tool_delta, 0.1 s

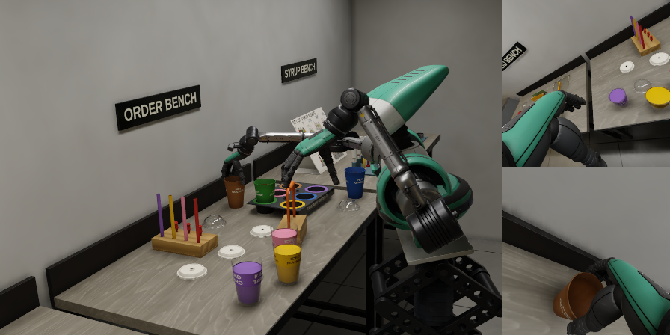R -105 636 2202, 0 100 0, -73 0 69, 89, tips 15 -5 124, 21 98 125, 4 100 125, -13 100 122, -28 94 108. L 127 385 1295, 0 100 0, 99 0 -13, 96, tips 15 12 123, 21 -106 124, 4 -106 125, -13 -107 122, -28 -104 102. Base. Camera 751, -1 26 97, 100 5 0

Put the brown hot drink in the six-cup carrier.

R500500500500500500492t500506500i500500500m500494500r500495500l500494501 L500500500 B500500500
